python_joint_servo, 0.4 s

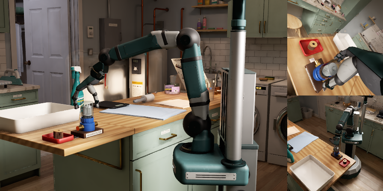R joints 15 1 107 39 -6, 536 -117 132, -8 -4 -100, 98 -18 -7, 82, tips 15 -2 124, 22 95 125, 4 96 125. Torso joints 479. Base. Camera 187 1521 425, 6 -99 -15, -100 -6 0
arm.servo_j([0.265, 0.021, 1.861, 0.687, -0.098])
arm.gripper.move(0.082)
arm.move_thumb(0.015, -0.002, 0.124)
arm.move_index(0.022, 0.095, 0.125)
arm.move_middle(0.004, 0.096, 0.125)
torso.move(0.479)
base.move(0.000, 0.000, 0.000)

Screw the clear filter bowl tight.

arm.servo_j([0.215, 0.172, 1.643, 0.996, -0.734])
arm.gripper.move(0.083)
arm.move_thumb(0.015, -0.003, 0.124)
arm.move_index(0.022, 0.096, 0.125)
